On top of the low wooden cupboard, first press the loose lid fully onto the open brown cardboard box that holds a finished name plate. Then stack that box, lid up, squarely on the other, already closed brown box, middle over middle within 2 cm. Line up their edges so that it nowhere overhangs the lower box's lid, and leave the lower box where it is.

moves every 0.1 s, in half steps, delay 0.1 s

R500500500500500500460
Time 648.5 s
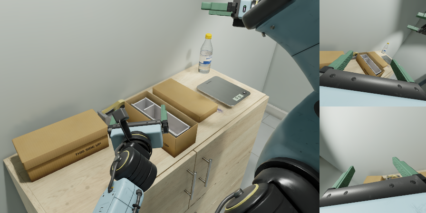C538 R537568465407507535535541585110e644610464 L491610394501510599599486501110e474619268

R497508510496504499460
R492524529486510500460
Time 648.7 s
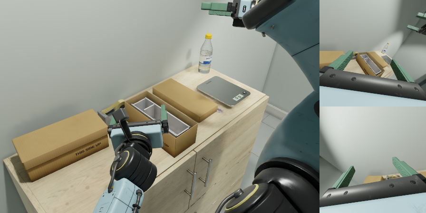C538 R536569466407507536535542584095e643610464 L491610394501510599599486501110e473619268

R486538544478516499460
R485546553474520499500
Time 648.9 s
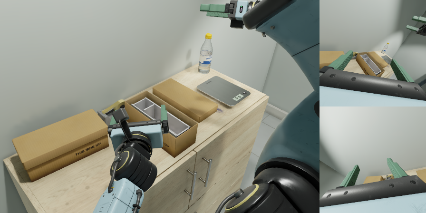C538 R535572470409511540540548578066e642612464 L491610394501510599599486501110e473619268

R484550557470524498500
R484552560470524498500
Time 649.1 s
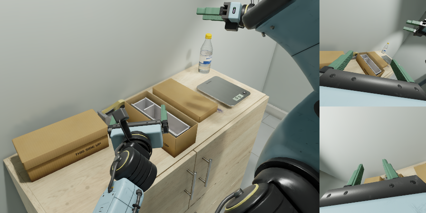C538 R533578476413516546547556568055e639614464 L491610394501510599599486501110e473619268

R484550557470522498500
R485552556470522498500
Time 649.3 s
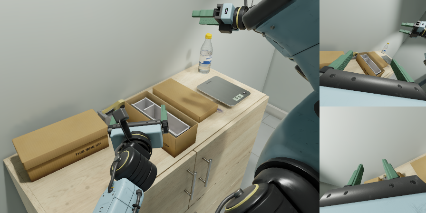C538 R531584483417522551552563558055e636616464 L491610394501510599599486501110e473619268

R489554554471524496500
R491558550471524496500
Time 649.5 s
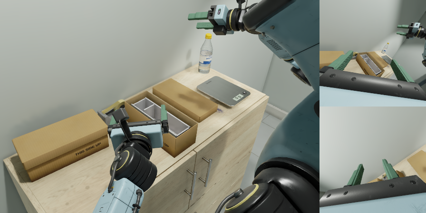C538 R530588487420528554556567549055e634617464 L491610394501510599599486501110e473619268

R494560547471524499500
R497564542471524499500
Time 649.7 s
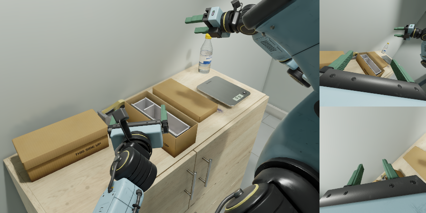C538 R529596493427536558561572533055e630619463 L491610394501510599599486501110e473619268

R502566538470522498500e479524492
R504568532470522498500
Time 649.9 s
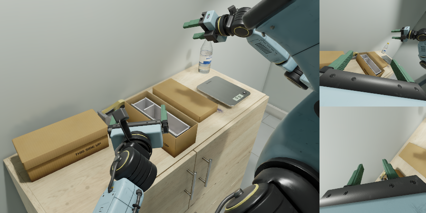C538 R529603498432543559564574519055e628622463 L491610394501510599599486501110e473619268

R506574529470524498500
R510576524472524498500
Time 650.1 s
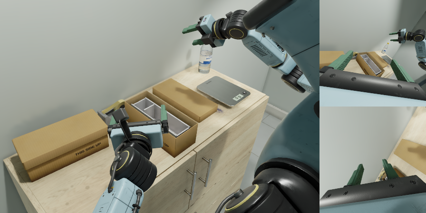C538 R530611501438551560566575505055e626624462 L491610394501510599599486501110e473619268

R515580520471522496500
R518584516470522498500
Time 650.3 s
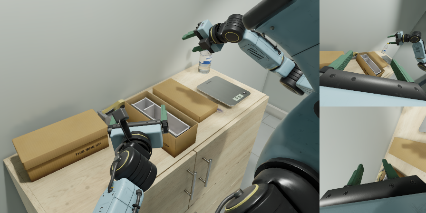C538 R532620503443558559567574491055e625626461 L491610394501510599599486501110e473619268

R521584512470522498500
R523588509470524498500
